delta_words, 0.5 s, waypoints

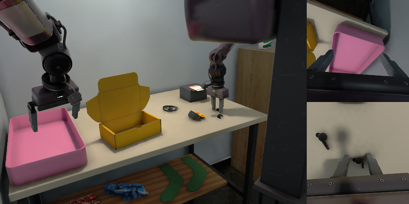R 315 483 1214, 4 100 3, -53 0 85, 40. L -300 278 665, -29 91 31, -73 0 -68, 110. Base. Camera 500, -2 33 94, 100 5 0

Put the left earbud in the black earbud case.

R down 6 L right 0 B500500500
